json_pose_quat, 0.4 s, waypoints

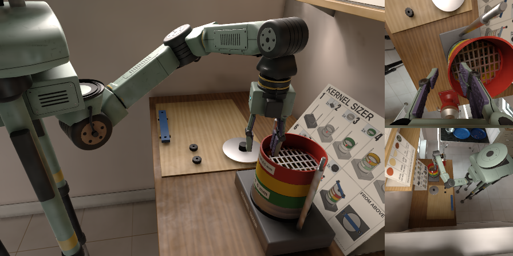R 570 -318 232, 1 0 -100, 82 -58 1, 46. Base. Camera 176 -667 593, 42 73 -54, 87 -49 1
{"arm": {"position": [0.570, -0.318, 0.232], "rotation": [0.002, 0.888, 0.460, 0.004], "gripper": 0.046}, "base": [0.000, 0.000, 0.000]}

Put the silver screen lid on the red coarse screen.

{"arm": {"position": [0.580, -0.250, 0.276], "rotation": [-0.002, 0.888, 0.460, 0.002]}}
